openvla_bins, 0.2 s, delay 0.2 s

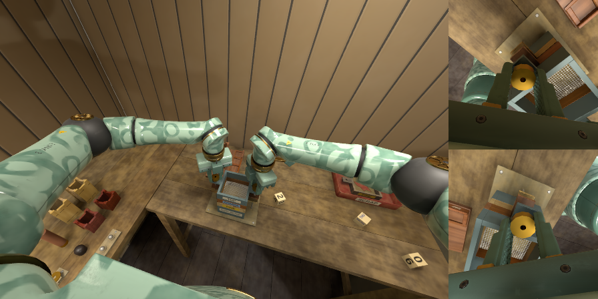R 113 132 591, 0 71 71, 32 67 -67, 27. L -33 102 623, 0 71 71, 96 -20 20, 27. Base. Camera 1535, 0 -71 -71

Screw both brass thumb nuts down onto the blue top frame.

128 128 128 128 190 190 52 129 128 128 128 190 190 52 128 128 128
